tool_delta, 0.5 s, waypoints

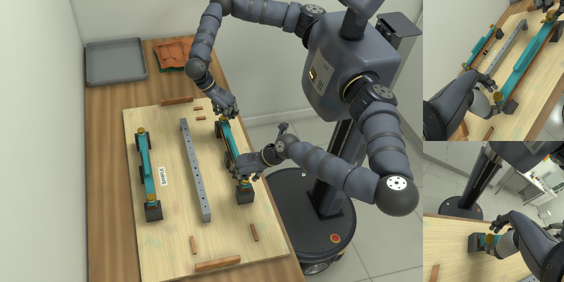R 59 1010 1040, 0 100 -1, 96 0 -27, 35, tips 15 22 125, 24 72 125, 6 72 125, -10 40 66, -22 39 60. L 127 1011 749, 1 100 0, 97 -1 -23, 35, tips 15 -21 124, 24 -72 126, 6 -72 125, -10 -40 66, -22 -39 60. Base. Camera 1143, 1 75 67, 100 -1 0

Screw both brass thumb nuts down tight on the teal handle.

R498500500500500388500t500500500i500500501m500499500r500500501l500500500 L499498500501501387500t500501500i500500500m500500500r500500500l500500500 B500500500
